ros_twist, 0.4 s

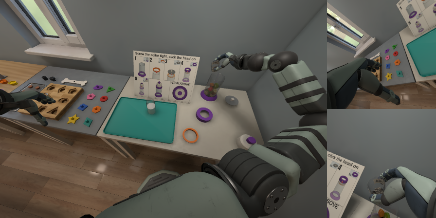R 538 -487 266, 49 38 -78, 81 -53 25, 38, tips 12 13 104, 20 64 105, 5 63 105, -8 36 47. L 462 278 299, 0 -1 -100, -100 0 0, 81, tips 13 10 103, 18 -89 104, 3 -89 105, -11 -90 102. Base. Head -20 54. Camera 122 -26 612, 55 -20 -81, -34 -94 0

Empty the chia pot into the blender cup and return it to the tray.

right_twist: {linear: {x: 0.013, y: -0.235, z: -0.038}, angular: {x: -0.12, y: -0.03, z: -0.09}}
right_gripper: {position: 0.023}
right_thumb: {thumb_x: 0.003, thumb_y: 0.000, thumb_z: 0.002}
right_index: {index_x: 0.000, index_y: 0.000, index_z: 0.000}
right_middle: {middle_x: 0.000, middle_y: 0.000, middle_z: 0.000}
right_ring: {ring_x: 0.000, ring_y: 0.000, ring_z: 0.000}
left_twist: {linear: {x: 0.000, y: -0.001, z: 0.000}, angular: {x: 0.00, y: 0.00, z: 0.00}}
left_gripper: {position: 0.081}
left_thumb: {thumb_x: 0.000, thumb_y: 0.000, thumb_z: 0.000}
left_index: {index_x: 0.000, index_y: 0.000, index_z: 0.000}
left_middle: {middle_x: 0.000, middle_y: 0.000, middle_z: 0.000}
left_ring: {ring_x: 0.000, ring_y: 0.000, ring_z: 0.000}
cmd_vel: {linear: {x: 0.000, y: 0.000}, angular: {z: 0.000}}
head: {pan: 0.00, tilt: 0.00}
